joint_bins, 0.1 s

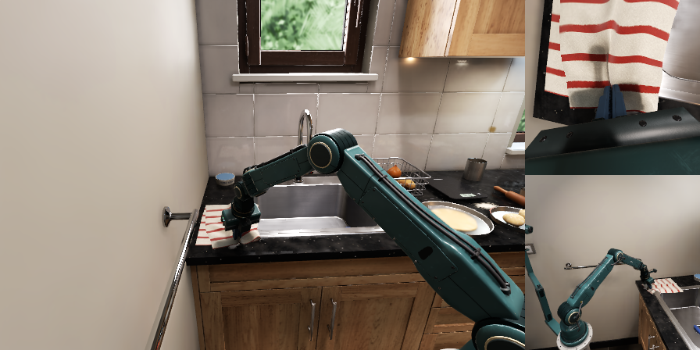R joints 6 55 74 7 29 12, 656 -99 878, 37 -15 -92, -38 -92 0, 3. Camera 81 430 1404, 61 -70 -38, -75 -66 0

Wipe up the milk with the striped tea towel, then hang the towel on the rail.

129 124 138 126 122 127 0
